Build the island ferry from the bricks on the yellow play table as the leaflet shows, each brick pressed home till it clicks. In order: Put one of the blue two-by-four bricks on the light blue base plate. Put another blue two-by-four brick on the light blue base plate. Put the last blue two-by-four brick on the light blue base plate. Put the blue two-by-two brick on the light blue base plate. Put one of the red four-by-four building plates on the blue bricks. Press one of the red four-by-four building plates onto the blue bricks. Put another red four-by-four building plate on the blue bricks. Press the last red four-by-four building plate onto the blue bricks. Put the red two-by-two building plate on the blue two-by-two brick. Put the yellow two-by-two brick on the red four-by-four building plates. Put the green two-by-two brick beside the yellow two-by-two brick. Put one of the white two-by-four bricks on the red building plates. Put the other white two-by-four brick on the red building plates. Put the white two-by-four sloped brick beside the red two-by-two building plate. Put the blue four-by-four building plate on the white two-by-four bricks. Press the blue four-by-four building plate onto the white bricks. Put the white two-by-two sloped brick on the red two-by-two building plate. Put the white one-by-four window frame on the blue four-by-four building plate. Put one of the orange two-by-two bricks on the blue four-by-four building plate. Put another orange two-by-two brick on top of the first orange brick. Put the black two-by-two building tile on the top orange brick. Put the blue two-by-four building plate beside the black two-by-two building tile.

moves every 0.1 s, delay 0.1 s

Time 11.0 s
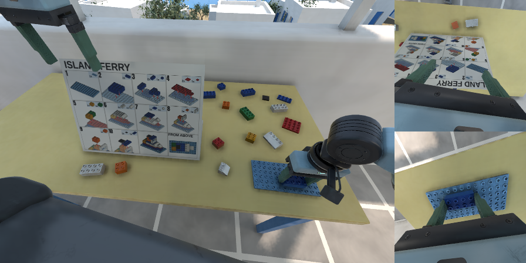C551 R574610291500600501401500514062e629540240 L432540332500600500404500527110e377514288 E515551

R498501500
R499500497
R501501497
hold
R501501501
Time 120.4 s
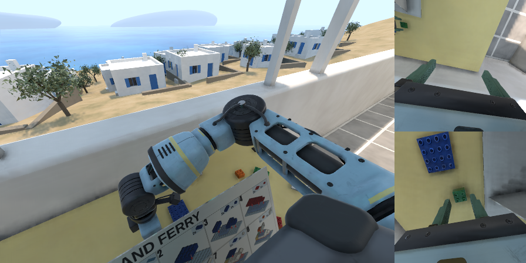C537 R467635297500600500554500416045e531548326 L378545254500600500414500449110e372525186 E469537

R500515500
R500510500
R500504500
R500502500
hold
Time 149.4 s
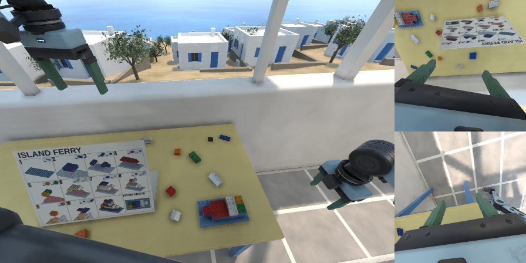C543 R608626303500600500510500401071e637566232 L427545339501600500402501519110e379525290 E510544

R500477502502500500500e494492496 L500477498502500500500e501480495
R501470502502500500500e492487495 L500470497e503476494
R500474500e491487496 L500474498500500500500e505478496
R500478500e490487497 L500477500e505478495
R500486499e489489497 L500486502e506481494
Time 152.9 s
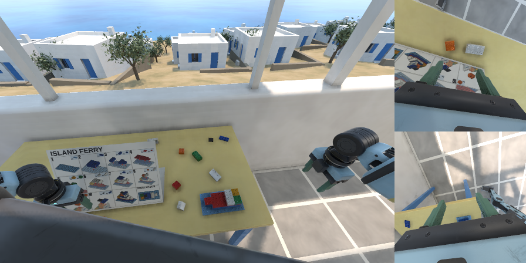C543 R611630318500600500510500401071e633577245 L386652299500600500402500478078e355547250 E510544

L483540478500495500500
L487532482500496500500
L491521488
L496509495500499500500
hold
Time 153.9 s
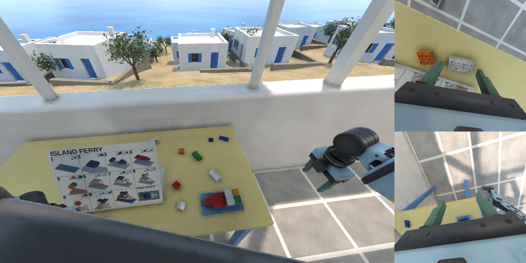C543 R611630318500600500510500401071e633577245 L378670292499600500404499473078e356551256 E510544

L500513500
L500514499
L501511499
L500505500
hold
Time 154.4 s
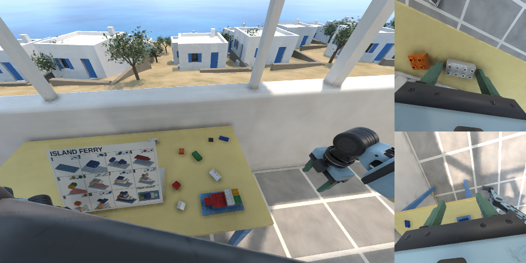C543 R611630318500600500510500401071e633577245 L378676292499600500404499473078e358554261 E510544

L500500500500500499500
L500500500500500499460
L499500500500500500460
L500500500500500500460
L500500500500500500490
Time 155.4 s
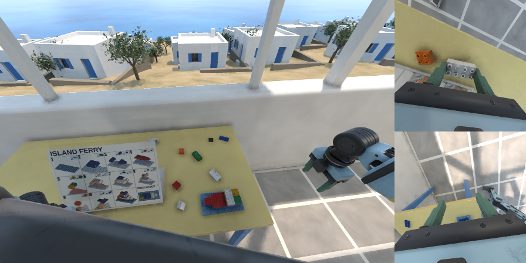C543 R611630318500600500510500401071e633577245 L378666292500600500404500473063e355549253 E510544

L508468505
L516470509
L522468512
L526462514
L528460515
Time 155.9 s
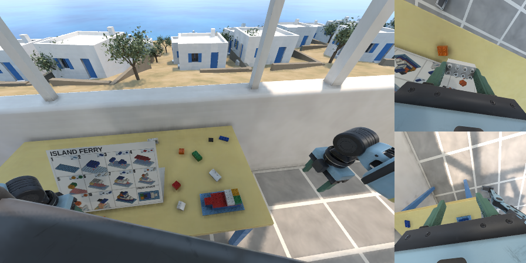C543 R611630318500600500510500401071e633577245 L387647297500600500404500473063e355544246 E510544

L528460515500500500500
L529460515
L529460514500500500500
L528460514
L528460515
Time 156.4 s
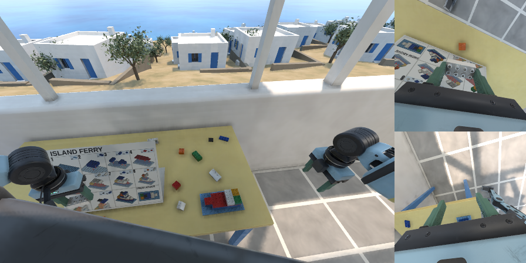C543 R611630318500600500510500401071e633577245 L402625304500600500404500473063e355545250 E510544

L529460515
L528460515
L528460515
L527462514
L523468512
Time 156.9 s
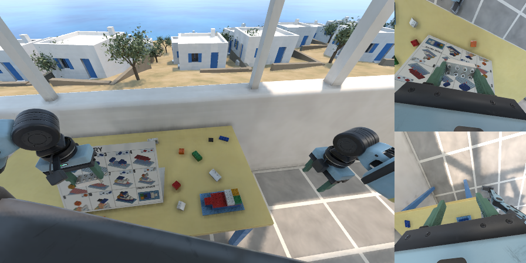C543 R611630318500600500510500401071e633577245 L417604312500600500404500473063e358546263 E510544

L517476509
L509487505
hold
hold
hold
hold
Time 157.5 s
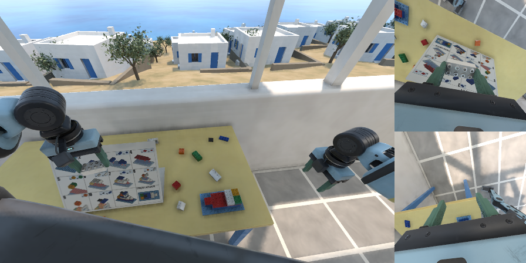C543 R611630318500600500510500401071e633577245 L422597314500600500404500473063e360546269 E510544

hold
B503504495
B508510487
B514517477
B519523469
L499501502 B524528463
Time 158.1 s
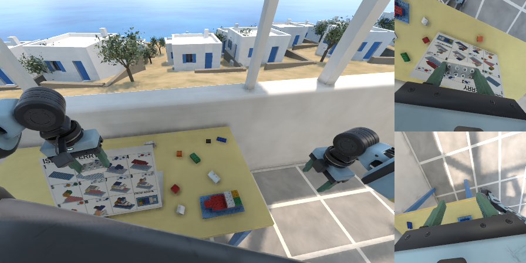C543 R611630318500600500510500401071e633577245 L422597314500600500404500473063e360546270 E510544

B527532459
B527533456
B527532456
B526530459
B523527463
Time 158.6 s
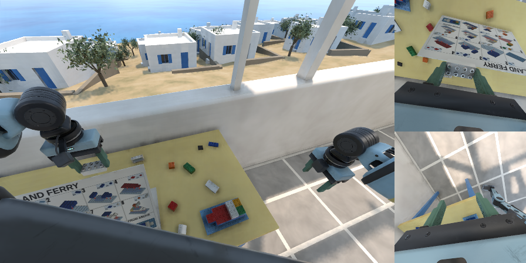C543 R611629318500600500510500401071e633577245 L422597314500600500404500473063e360546270 E510544

L501500500 B519522470
B514517477
B508510486
hold
hold
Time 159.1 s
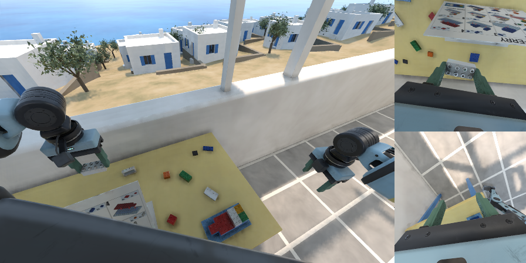C544 R611630318500600500510500401071e633577244 L422597314500600500404500473063e360546269 E510544

hold
hold
hold
hold
hold
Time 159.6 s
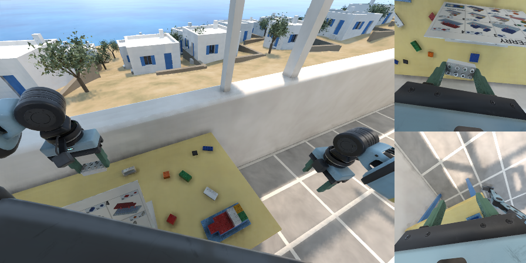C543 R611630318500600500510500401071e633577245 L422597314500600500404500473063e360546269 E510544

hold
L513507508500505500500
L526515517500510500500
L535521523500514500500
L541523525500516500500
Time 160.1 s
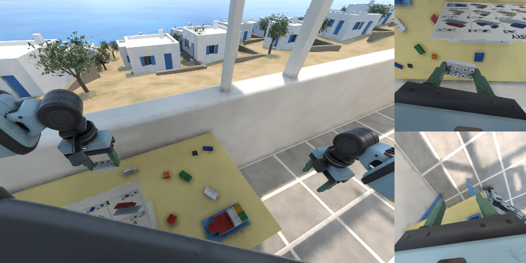C543 R611630318500600500510500401071e633577245 L431603320500600500401500486063e366549281 E510544

L544524522500517500500
L546525519501517500500
L548525513501517499500e535513536
L550525507501517499500
L550524500501517500500
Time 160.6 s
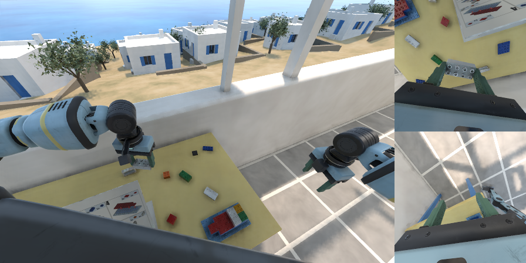C543 R611630318500600500510500401071e633577245 L457616329500600500402500518063e385557303 E510544

L549524494500517500500
L549524490500517500500
L549525486500517499500
L547524484501517499500e541515516
L546524481501517499500e542514513
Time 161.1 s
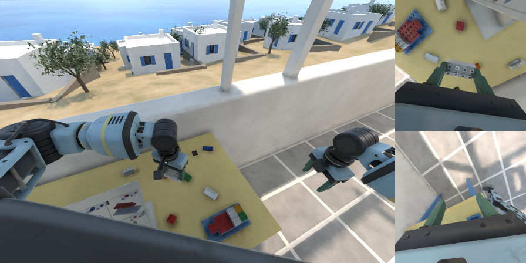C543 R611630318500600500510500401071e633577245 L483630323500600500412500548063e407567314 E510544

L546524479500517500500e543516510
L545524477500517500500e544517507
L545525476500517500500e545517504
L544524477500516499500e545516500
L544524476500517499500e545515497
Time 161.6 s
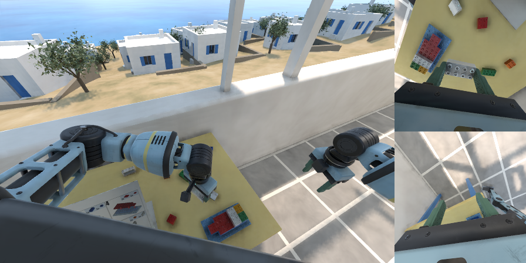C543 R611630318500600500510500401071e633577245 L507643311500600500432500573063e432576317 E510544

L544525476500517500500
L544525476501517500500
L543523477501516499500
L536519480500514499500
L527514486500510500500
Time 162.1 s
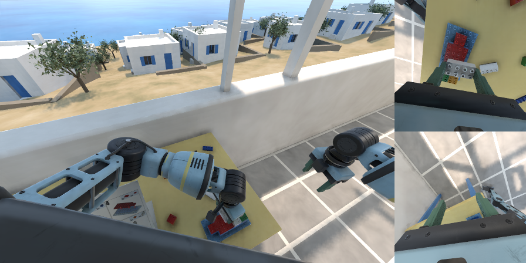C543 R611630318500600500510500401071e633577245 L529656299500600500457500590063e456583311 E510544

L514508493500505500500
L504502498
hold
hold
L494506502
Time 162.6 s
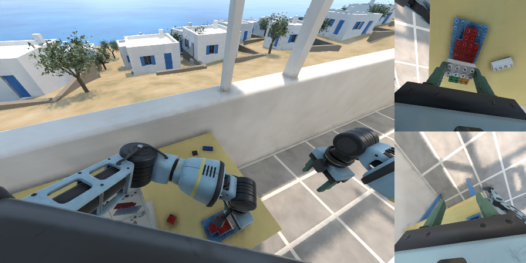C543 R611630318500600500510500401071e633577245 L533658297500600500461500592063e460585309 E510544

L489511504
L490513503500499500500
L496512501
L500513500e504503497
L502514500
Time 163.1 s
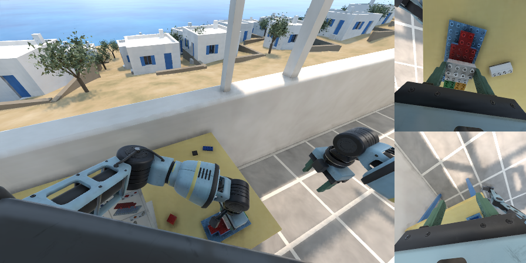C543 R611630318500600500510500401071e633577245 L530664298499600500460500592063e458587309 E510544

L503511500
L502507500
L502503502
L500502502
L498502502
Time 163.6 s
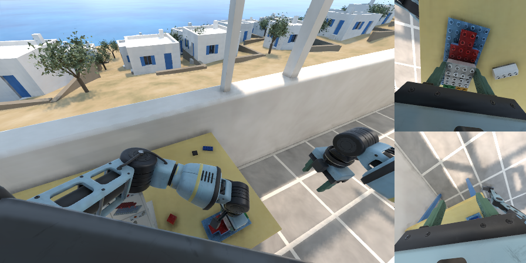C543 R611630318500600500510500401071e633577245 L531668299500600500460500592063e459588308 E510544

L497502502
hold
L497502501
L498504500
L499508499
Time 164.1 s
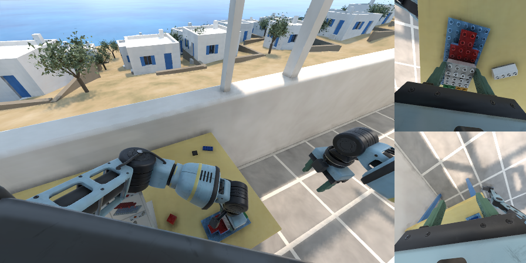C543 R611630318500600500510500401071e633577245 L530668299500600500460500592063e458588308 E510544

L499509499
L499511499500500501500
L499511499499500502500
L499511499
L499512499500500499500
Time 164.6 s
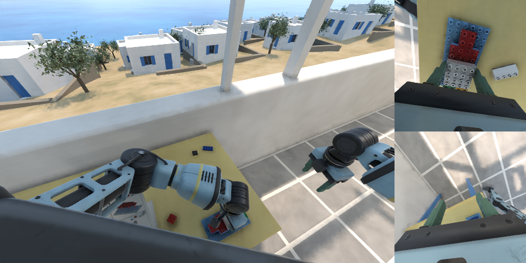C543 R611630319500600500510500401071e633577245 L530668299499600500460500592063e459589308 E510544

L499512499501500498500
L499512499502500498500
hold
hold
L499506499
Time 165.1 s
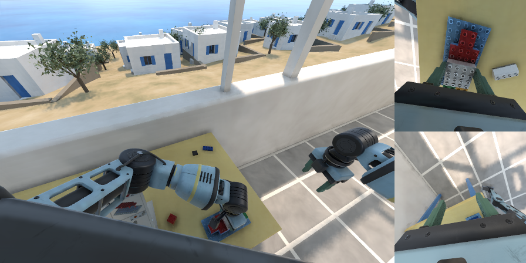C543 R611630318500600500510500401071e633577245 L530668299501600501460500592063e458589308 E510544

L499502499501500500510
L499500499501500500509
hold
hold
R498502500500499500506 L500497500
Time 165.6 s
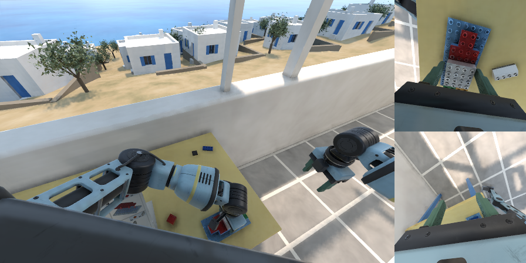C543 R611629318500600500510500401071e633577245 L530668298501600501460499592072e458589308 E510544

R486507501500496500500 L500481500
R472512503500493500500 L498465502e494482513
R460515504500491500500 L487470509e485481514
R454518504500489500500 L475483518
R452518504500488500500 L465491526499500500500
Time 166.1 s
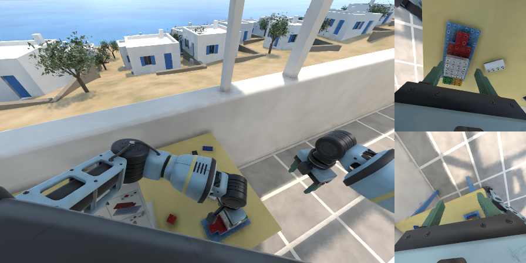C543 R595636320500600501524501403077e627582251 L525656302501600502460499592072e451582313 E510544

R452520504499488500500 L459495531
R453519505500488500500 L457496532
R453519505500488500500 L457496532
R453518504500488500500 L458495532e462485503
R452518504500488500500 L457495532500500501500
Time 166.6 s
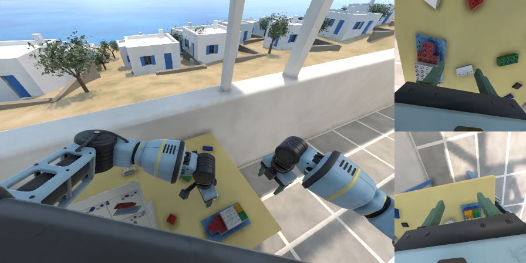C543 R570646323500600500545500411077e615590261 L502653319502600501460500592072e428576316 E510544

R452519504500488500500 L456495532
R452519504500488500500 L456496532
R452518505500488500500 L456496532
R453518505500488500500 L456495529
R453518505501488500500 L453495524e468487492
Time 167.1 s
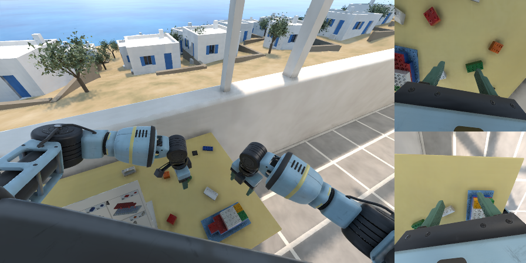C543 R544656326500600499564499423077e597596271 L479650336501600501460500592072e409570314 E510544

R453518504501488500500 L450495518
R453518504500489500500 L448495511
R454518504500489500500 L447495504500500501500
R462516504501490500500 L447496496
R472512503501493500500 L448496490
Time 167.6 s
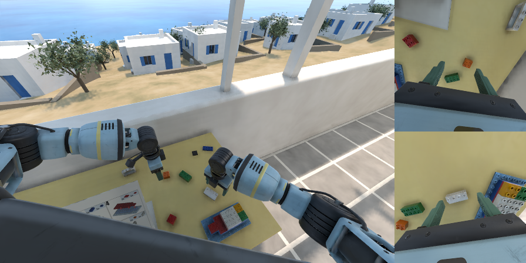C543 R520666328500600500579500438077e576599278 L451647341501600501460499592072e389564304 E510544

R485507501500496500500 L448495487e463486471
L450495487
L458496489
L468498491
R500500500 L483498496499500500500
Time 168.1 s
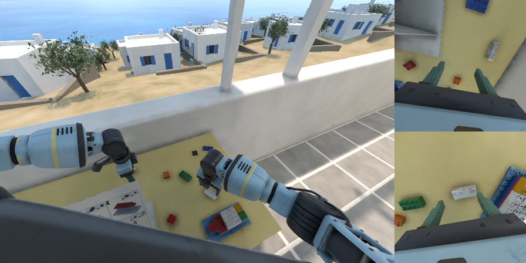C543 R516667329500600500581500441077e572599279 L427645335501600501460499592072e373558290 E510544

hold
L500500500
hold
hold
hold
R505506496
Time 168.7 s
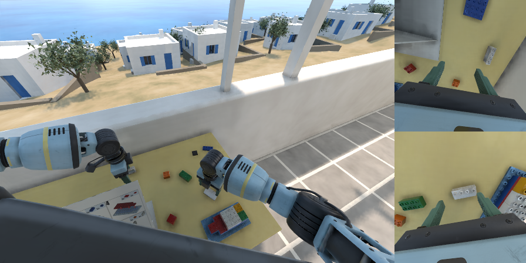C543 R516667329500600500581500441077e572599278 L426645335501600500460500592072e372558289 E510544

R509512493500501500500
R507514495
R502512499
R499514500
R500515500
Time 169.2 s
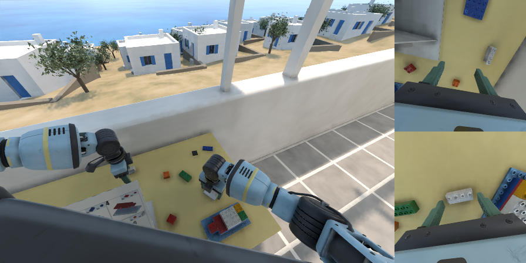C543 R518674327500600500580500440077e573601276 L426645335501600500460500592072e372558289 E510544

R500510500
R500504500
hold
R500501500
R500501500500500500460
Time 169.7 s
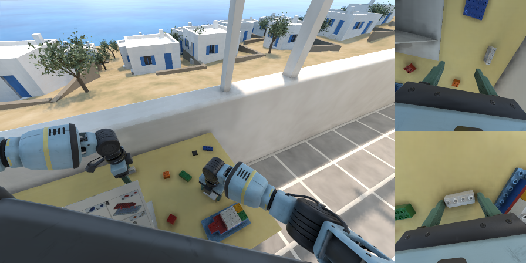C543 R518677327500600500580500440077e571602276 L426645335501600500460500592072e372558289 E510544

R500500500500500500460
R500500500500500500460
R500500500500500500490
R500496500500500500490
R500477500500500500490
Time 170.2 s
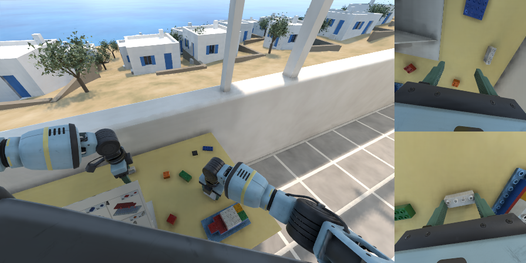C543 R518676327500600500580500440062e572602276 L426645335501600500460500592072e372558289 E510544

R500456500
R500449499
R500454499
R500472500
R500491500
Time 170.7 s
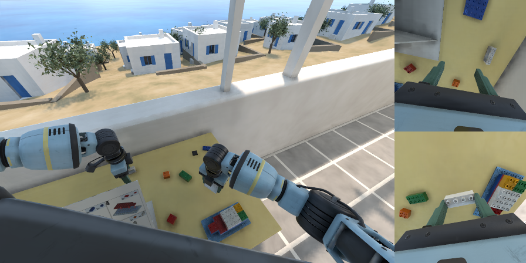C543 R518655327500600500580500440062e578596279 L426645335501600500460500592072e372558289 E510544

hold
hold
R500500500
B495504493
B487511482
B477519469
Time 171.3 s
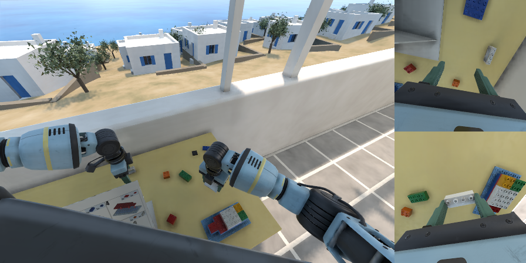C544 R518655326500600500580500440062e576596277 L425645334500600500460500592072e371558289 E510544

B470527459
B465532451
B463534447
B463534447
B465531451
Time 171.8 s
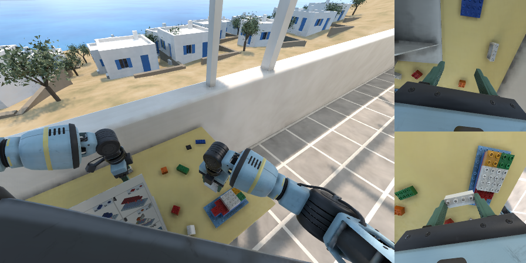C543 R518655327500600500580500440062e577596276 L426645335501600500460500592072e372558290 E510544

B470526458
B477520467
B486513479
hold
hold
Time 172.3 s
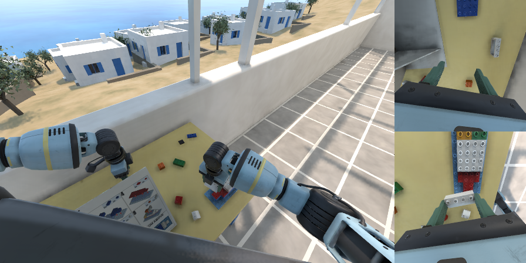C543 R519654327500600500580500440062e579596280 L426645335501600500460500592072e373558290 E510544

hold
hold
hold
hold
hold
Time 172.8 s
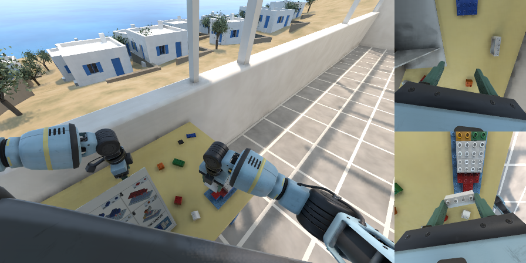C543 R518655327500600500580500440062e578596279 L426645335501600500460500592072e372558290 E510544

hold
R510504503500506500500 L490507494500498500506
R520509505500512500500 L478515488500495500500
R525511506500515500500 L469521483500493500500
R522510507500514500500 L466522481500492500500
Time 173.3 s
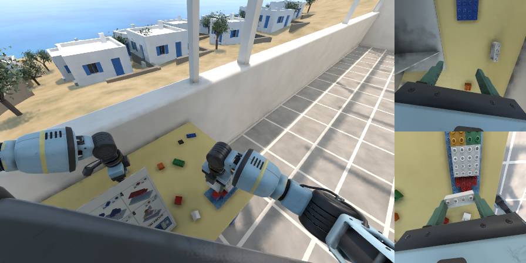C543 R524657328500600500573499432062e581597277 L420649331501600500456500590078e369558284 E510544

R514506504500509500500 L464524480500492500500
R505502501 L464525480500492500500
L463525480500491500500
L465524481500492500500
L471519484500493500500
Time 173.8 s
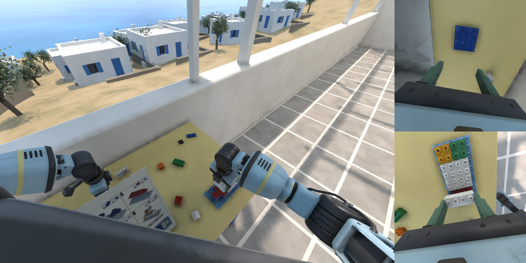C543 R529659329500600500565500424062e583598276 L400662321500600500442500581078e363558274 E510544

L478514487500495500500
L488508493
hold
hold
hold
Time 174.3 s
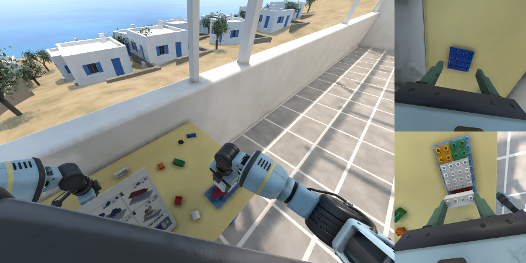C543 R529659329500600500565500424062e583598276 L392667316500600500438500578078e362558271 E510544

hold
R501506498500499500500
R502511497
R502512497
R501510499
R500512500
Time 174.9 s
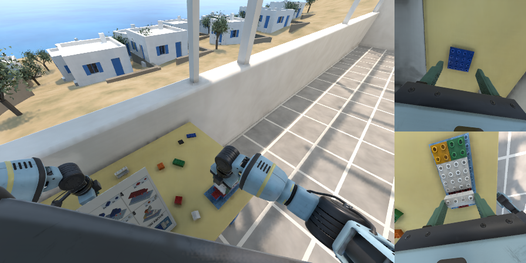C543 R529663328500600500566500425062e583599275 L392667316500600500438500578078e362558271 E510544

R500514502
R501512502
R502507502
hold
R502502500
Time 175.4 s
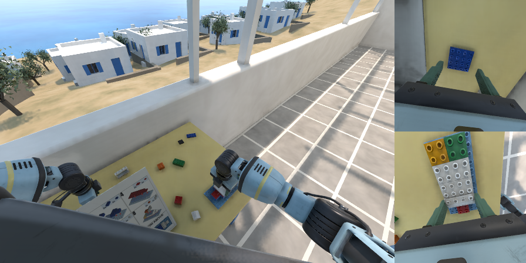C543 R530668329500600499566499425062e581600275 L392667317500600500438500578078e362558272 E510544

R502502498
R501502497
hold
hold
R500504499
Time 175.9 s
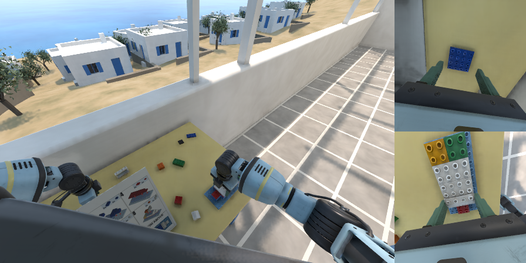C543 R530668329500600500566500425062e582601274 L392667317500600500438500578078e362558272 E510544

R499507500
R499510500
R500511500
R500512500501500500500
R500511500501500499500
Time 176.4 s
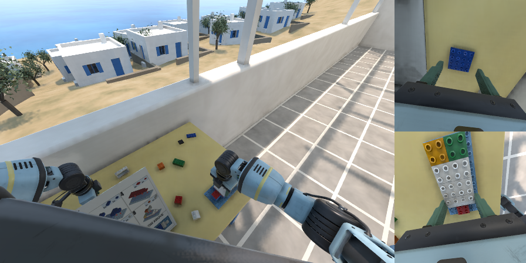C543 R530669329501600500566500425062e581601275 L392667317500600500438500578078e362558272 E510544

R500512500500500500500
R500513500499500502500
hold
hold
R500507500 L499512500500499500500
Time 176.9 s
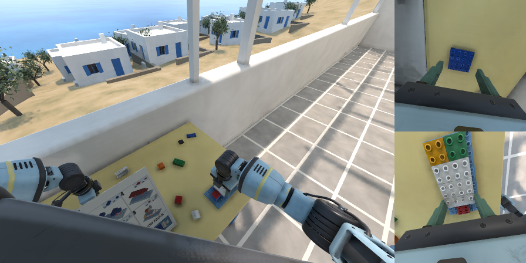C543 R530669329500600500566500425062e581601275 L392667317500600500438500578078e362558272 E510544

R500502499 L499524498500498500500
R500501499 L499525499
R499501500499500501500 L500517500
L500509500
L500505500
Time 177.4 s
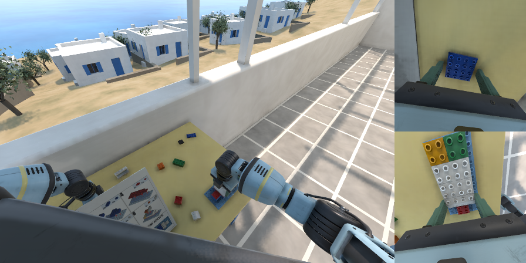C543 R530669329500600499566500425062e581601274 L392677315500600500436500577078e364563275 E510544

R500501499 L500502500
hold
hold
R500501499499500501510 L500500500500500501460
L500500500500500501460
L500500500500500500460
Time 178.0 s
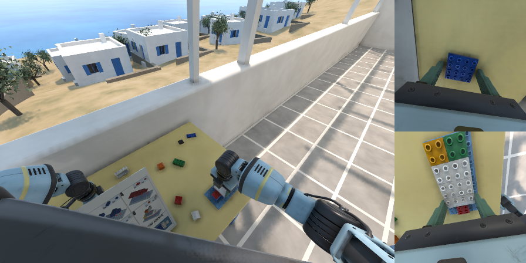C543 R530669328500600499566500425072e582601274 L392678316499600500436499577065e365563275 E510544

L500500500500499500490
R500497500 L500501500500499500490
R500481500 L500500500499500500490
R502465499 L500496500
R514469495500502500500 L500477500
